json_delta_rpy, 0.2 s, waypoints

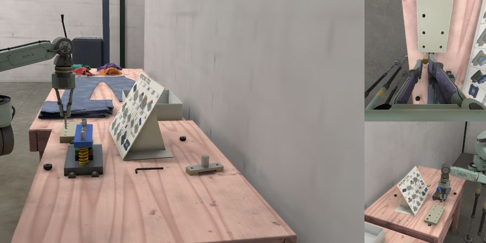R 558 339 128, 0 0 -100, 92 -39 0, 12. Base. Camera 48 -1152 497, 56 79 -25, 82 -57 4

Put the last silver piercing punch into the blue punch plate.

{"arm": {"position": {"x": -4.9, "y": -39.7, "z": 22.2}, "rotation": {"roll": -0.1, "pitch": 0.1, "yaw": 0.0}, "grip": 0.07}}
